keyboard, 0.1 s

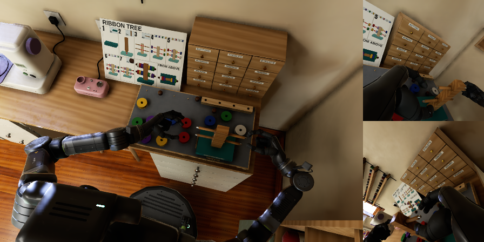R 258 845 278, -97 2 25, 25 7 97, 28, tips 15 25 125, 24 69 126, 7 68 125, -10 40 66, -21 39 59. L -14 840 316, 91 34 -24, -26 0 -97, 54, tips 15 -19 124, 21 -71 125, 4 -106 125, -10 -40 66, -21 -39 59. Base. Camera 1059, 0 92 39, 100 0 0

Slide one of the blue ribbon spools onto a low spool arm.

R> d3 s7 e1 x1 B 0 -2 1.0
